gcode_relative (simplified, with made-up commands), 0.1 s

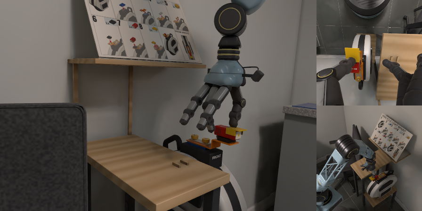R 569 -95 913, 1 0 -100, 26 97 0, 75, tips 0 -50 175, 30 124 157, 0 48 178, -30 125 157. Base. Camera 307 559 1059, 60 -79 -15, -79 -61 3

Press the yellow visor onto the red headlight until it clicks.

G91 G1 X0.1 Y-0.1 Z-2.5 A0.4 B0.1 C-0.1 S74.3
